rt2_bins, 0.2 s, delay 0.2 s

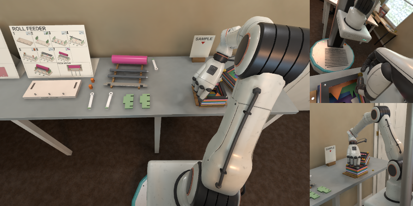R 493 -102 859, 1 -1 -100, -75 66 -1, 7, tips 24 47 154, 25 86 156, 9 63 95, -14 59 84, -31 58 76. Base. Head 0 54. Camera 14 155 1473, 58 0 -81, 0 -100 0

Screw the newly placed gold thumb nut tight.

0 127 128 128 128 129 215 243 128 128 128 128 128 128 128 128 129 128 128 129 129 127 129 128 128 128 128 128
